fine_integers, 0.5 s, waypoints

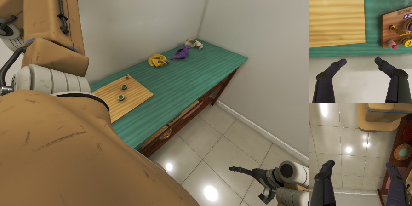R 407 -199 -24, 0 0 -100, 0 100 0, 126, tips 0 -74 146, 0 74 147. L 4 732 217, 1 34 -94, -100 4 1, 71, tips 0 44 146, 0 -43 147. Base. Head 48 51. Camera 69 59 597, 42 47 -78, 74 -67 0
40736,-19947,-2363,3,-31394,28,12610,0,-7438,14612,0,7364,14674,398,73243,21707,-19908,20728,3584,7092,0,4410,14580,0,-4342,14651,0,0,0,8375,8899

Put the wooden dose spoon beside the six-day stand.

40714,-19949,-2347,4,-31395,14,12610,0,-7436,14613,0,7361,14675,1976,73512,22130,-19892,20730,3534,7146,0,4431,14581,0,-4350,14639,1,10,-2,8359,8897
